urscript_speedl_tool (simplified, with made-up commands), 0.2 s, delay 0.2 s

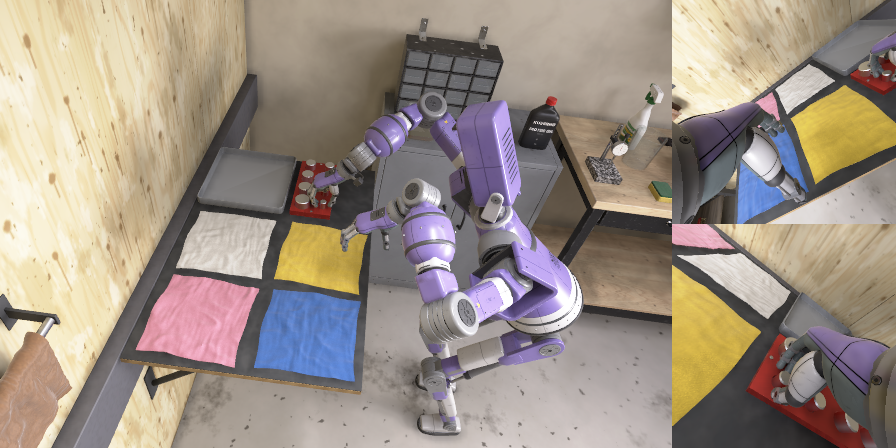R 50 1039 1195, -1 100 0, -100 -1 8, 30, tips 15 24 124, 24 69 126, 7 70 125, -10 40 66. L 160 887 868, 0 100 0, 100 0 -9, 92, tips 15 7 124, 21 -100 126, 4 -101 125, -12 -101 122. Base. Camera 1980, 6 69 72, 100 -9 0

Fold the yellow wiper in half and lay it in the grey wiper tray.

right: speedl(in_tool([-0.001, -0.002, -0.068, 0.02, 0.00, 0.02]), a=5)
right: rq_move(175)
right: set_thumb([0.000, 0.000, 0.000])
right: set_index([0.000, 0.000, 0.000])
right: set_middle([0.000, 0.000, 0.000])
right: set_ring([0.000, 0.000, 0.000])
left: speedl(in_tool([0.098, -0.062, 0.069, 0.04, -0.01, 0.07]), a=5)
left: rq_move(105)
left: set_thumb([0.000, -0.045, 0.000])
left: set_index([0.000, 0.038, 0.000])
left: set_middle([0.000, 0.038, 0.000])
left: set_ring([0.000, 0.039, 0.000])
set_base([0.000, 0.000, 0.00])
